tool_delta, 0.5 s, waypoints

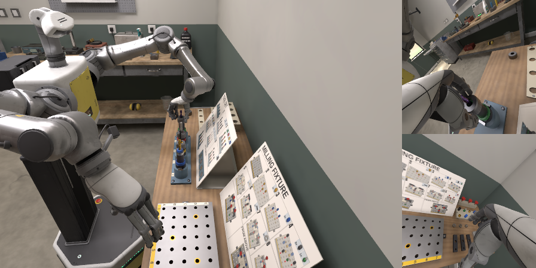R -143 441 323, 0 100 0, 86 0 -51, 104, tips 9 -10 133, 25 112 135, 7 113 135, -11 113 131. L -100 577 1031, 0 100 1, 79 0 -61, 48, tips 13 -19 134, 25 -83 136, 7 -83 136, -12 -83 131. Base. Camera 735, 0 55 84, 100 0 0

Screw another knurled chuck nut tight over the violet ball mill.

R500500500 L501500501501500371501t500500501m500500500 B500500500
